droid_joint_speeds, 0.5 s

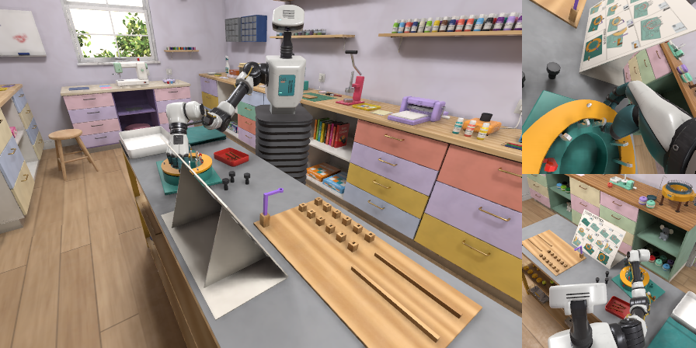R joints 48 32 72 35 -81 -16, 620 -460 73, -1 -2 -100, 99 12 -1, 30, tips 15 24 124, 24 69 125, 6 69 125, -10 43 56, -22 42 51. Torso joints 270. Base. Camera 1486 -239 504, -89 7 -46, 7 100 1

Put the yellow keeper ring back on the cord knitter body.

[0.00, 0.00, -0.01, 0.01, 0.01, 0.00, 0.61, -0.005, -0.072, 0.022, 0.004, 0.039, 0.010, 0.001, 0.036, 0.011, 0.000, 0.000, 0.000, 0.000, 0.000, 0.000, 0.000, 0.000, 0.000, 0.000]
